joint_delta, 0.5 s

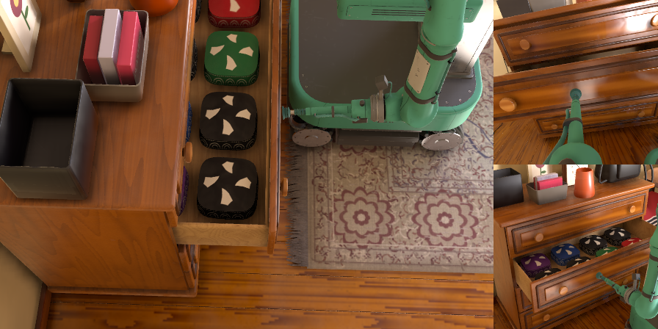R joints -99 41 65 68 -111 99 144, 304 385 60, 99 0 -15, 0 -100 0, 40. Torso joints 295. Camera 369 1162 1446, 1 -42 -91, -100 -3 0

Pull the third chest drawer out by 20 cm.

R486316512614652279515500
